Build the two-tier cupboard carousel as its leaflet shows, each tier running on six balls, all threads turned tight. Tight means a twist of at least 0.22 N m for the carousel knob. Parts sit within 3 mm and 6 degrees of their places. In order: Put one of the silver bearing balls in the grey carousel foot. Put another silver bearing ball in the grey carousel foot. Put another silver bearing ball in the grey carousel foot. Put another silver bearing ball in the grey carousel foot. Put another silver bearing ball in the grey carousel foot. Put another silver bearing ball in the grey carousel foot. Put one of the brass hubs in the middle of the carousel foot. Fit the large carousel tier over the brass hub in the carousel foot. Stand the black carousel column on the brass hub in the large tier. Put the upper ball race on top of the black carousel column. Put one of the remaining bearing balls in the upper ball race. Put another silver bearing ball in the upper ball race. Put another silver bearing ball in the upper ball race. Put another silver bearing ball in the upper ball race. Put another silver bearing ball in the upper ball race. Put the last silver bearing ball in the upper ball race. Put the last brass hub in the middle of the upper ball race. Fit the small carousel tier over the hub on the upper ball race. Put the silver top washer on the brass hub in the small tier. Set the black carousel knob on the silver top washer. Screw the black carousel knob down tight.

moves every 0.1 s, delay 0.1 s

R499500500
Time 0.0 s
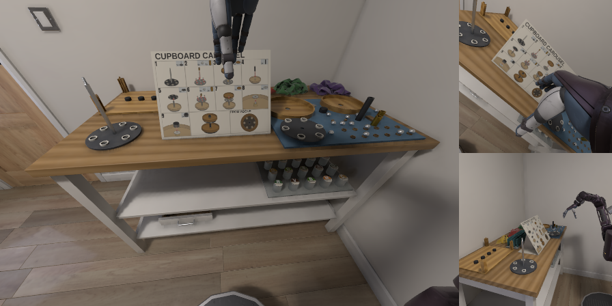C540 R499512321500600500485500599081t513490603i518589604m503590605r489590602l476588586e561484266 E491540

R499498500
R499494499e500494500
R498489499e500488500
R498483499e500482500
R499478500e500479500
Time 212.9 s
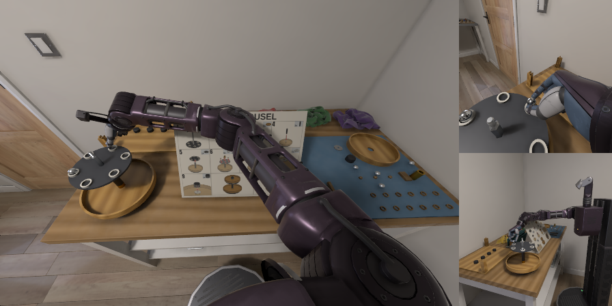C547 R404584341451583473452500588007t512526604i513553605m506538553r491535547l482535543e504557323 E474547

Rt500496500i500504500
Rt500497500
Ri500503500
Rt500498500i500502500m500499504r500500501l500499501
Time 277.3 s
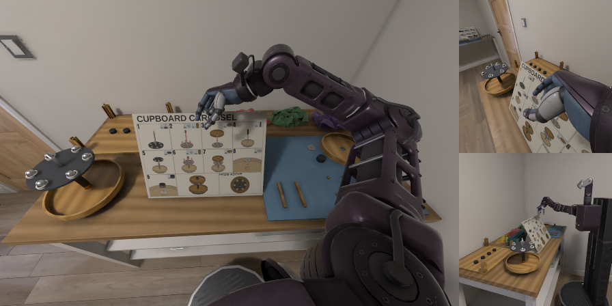C547 R487555330444571458444505583020t513517604i513562606m505536563r492534555l482533550e585550312 E474547

R560514497497515499500
R558514497497515499500
R558514498496515499500e530494439
R558514500496515498500e523495441
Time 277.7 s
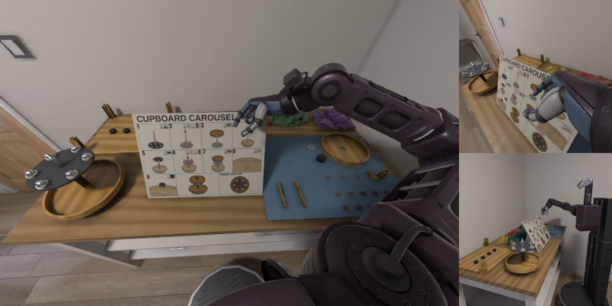C547 R511561330436569467462508592020t513517604i513562606m505536563r492534555l482533550e603548288 E474547

R558514500497516497500
R557515501497517496500
R557514501497517495500
R557514502497517494500
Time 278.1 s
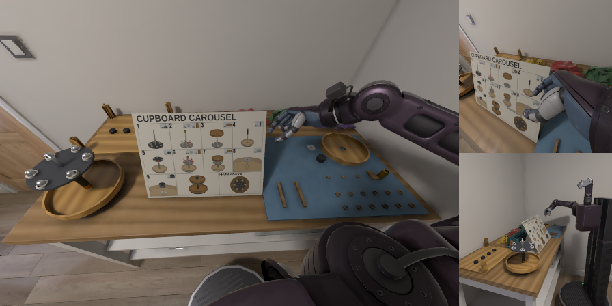C547 R535567330432570479484513598020t513517604i513562606m505536563r492534555l482533550e611546265 E474547

R557514503497517494500
R556515503497518494500e500498468
R556515503497518493500
R556514503497518493500
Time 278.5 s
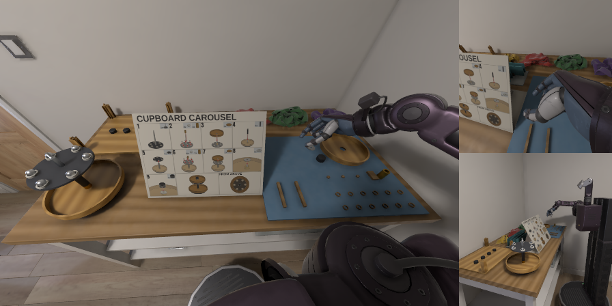C547 R561573332434575494512518598020t513517604i513562606m505536563r492534555l482533550e611544248 E474547

R556515503497518493500
R555515504497519492500
R555516504497519491500
R555516504497519491500
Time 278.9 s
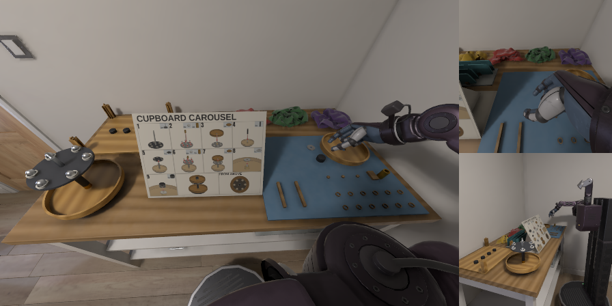C547 R581579333440580505534520592020t513517604i513562606m505536563r492534555l482533550e611541243 E474547

R555517503497519492500e499495499
R553517503497519491500e500497502
R552518503498519491500e500496506
R551519503497518491500e500494509
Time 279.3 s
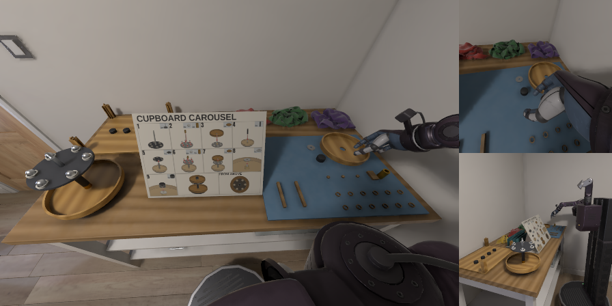C547 R604586335452586516559518579020t513517604i513562606m505536563r492534555l482533550e610539241 E474547

R550520502497518491500e501496513
R549521502497519490500e501497515
R549522501497519490500e502501519
R548524500496518490500
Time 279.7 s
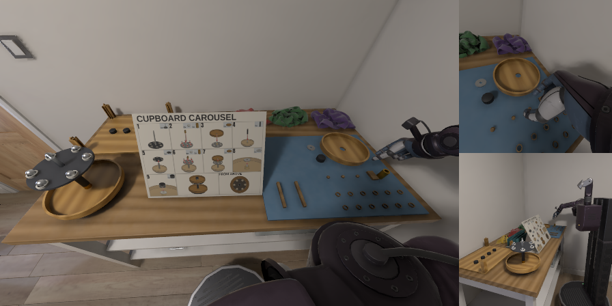C547 R626594335467592523578513561020t513517604i513562606m505536563r492534555l482533550e610537245 E474547

R545523500497517490500
R539523500497515491500
R532521500498513492500
R522519501498509494500
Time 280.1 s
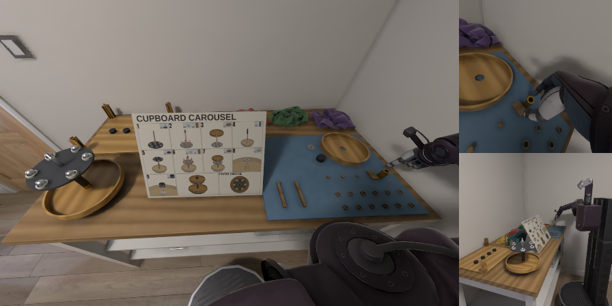C547 R645603335484596524591505540020t513517604i513562606m505536563r492534555l482533550e611538253 E474547

R512516502499506496500
R504511502
hold
R498501501
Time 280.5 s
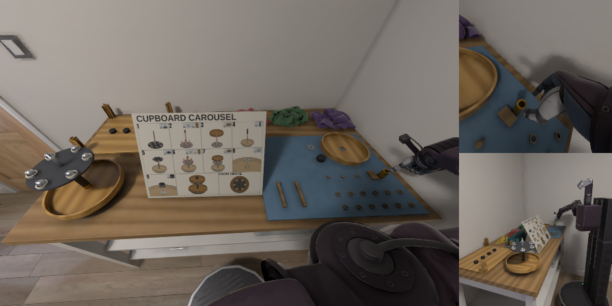C547 R653610335492597523595500531020t513517604i513562606m505536563r492534555l482533550e611541258 E474547

hold
hold
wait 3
R497500501
hold
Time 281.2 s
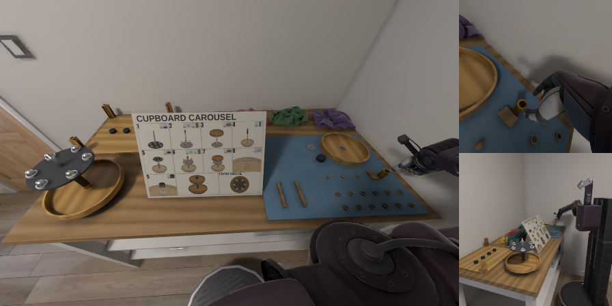C547 R653610335492597523595500531020t513517604i513562606m505536563r492534555l482533550e611541259 E474547

R497499501
hold
hold
hold
R498508502
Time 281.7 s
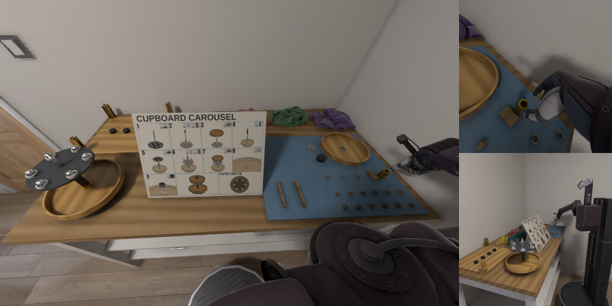C547 R652610335492597523595500531020t513517604i513562606m505536563r492534555l482533550e611541259 E474547

R498517505
R497521506500500499500
R498519505t500506500i500494500
R498513503
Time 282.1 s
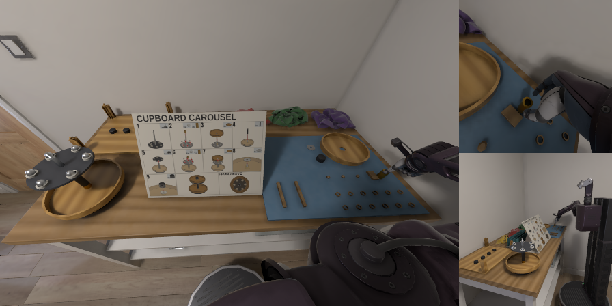C547 R652616337492597523595500531020t513517604i513562606m505536563r492534555l482533550e611543262 E474547

R498509502i500493500
R498504501t500505500i500493500
Ri500493500
Rt500501500i500498499
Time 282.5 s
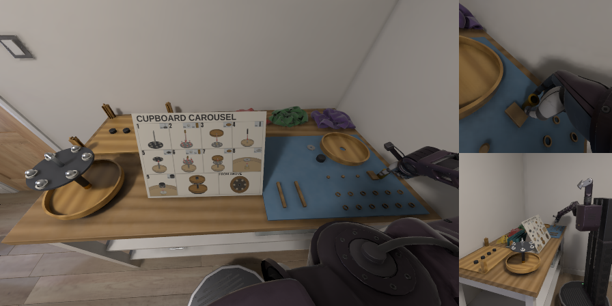C547 R652620338493597523595500531011t513523605i513555606m505536563r492534555l482533550e611545264 E474547

Rt500504499i501492498m500500499
Rt501511497i502488496m500500497r500500498l501500498
Rt501516495i502484494
Rr500500497
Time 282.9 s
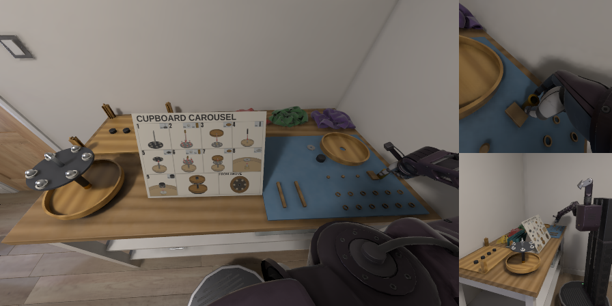C547 R652620338493597523595500531009t513523605i513553606m505537562r492534555l482533550e611545264 E474547

Rt501516495i502484494m500500497l501500498
Rr500500498
R498492500r500500498l500500498
R498481500m500500497r500500498l500500498
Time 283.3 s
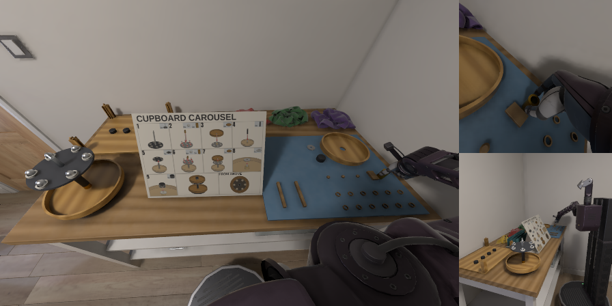C547 R652620338493597523595500531008t513524604i513552605m505537558r492534552l483533547e611545264 E474547

R499466500
R499453500r500500498l500500498
R499449500m500500498r500500498
R498454500e499490488
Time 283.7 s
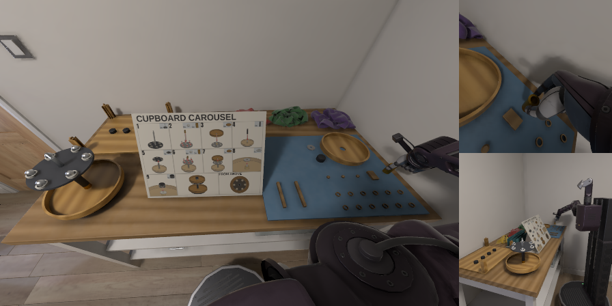C547 R652609338493597523595499531008t513524604i513552605m505537556r492534550l482533545e611541260 E474547

R498468500
R499484500m500501498r500501499l500501499
hold
hold
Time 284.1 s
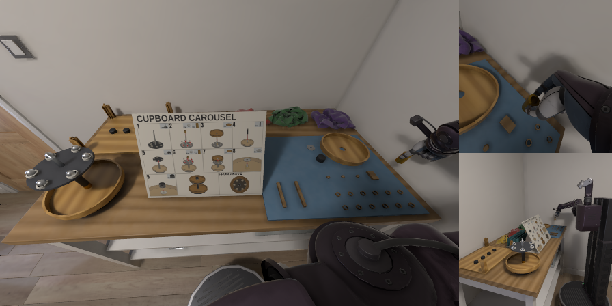C547 R652595338493597523595500531009t513524604i513552605m505537553r492534548l482534544e610538257 E474547

hold
R498499500r500501499l500501499 B500501500
B504509501
B509523502
